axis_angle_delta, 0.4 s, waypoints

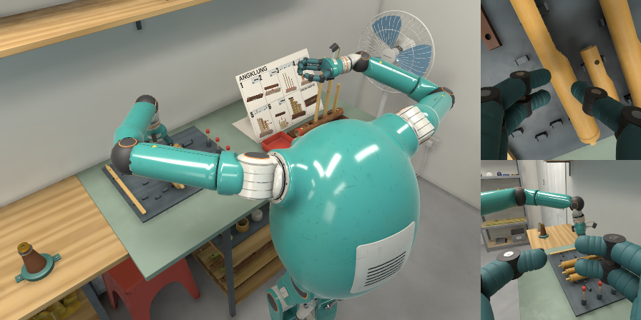R 384 -112 393, 8 100 1, 100 -8 1, 23, tips 0 -21 130, 12 20 130, -12 20 130. L 536 385 115, 16 -6 -99, -23 -97 2, 19, tips 0 19 145, 12 -17 147, -12 -18 147. Base. Camera -519 515 961, 69 -30 -66, -42 -91 -2

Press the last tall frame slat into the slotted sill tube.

right position: 0.0 0.0 0.0; gripper: 2.4; index: 0.0 0.0 0.0; middle: 0.0 0.0 0.0
left position: -2.9 14.0 -3.5; rotation: 0.10 0.56 0.82 27.4; gripper: 1.9; thumb: 0.0 -0.1 0.0; index: 0.0 0.0 0.0; middle: 0.0 0.0 0.0
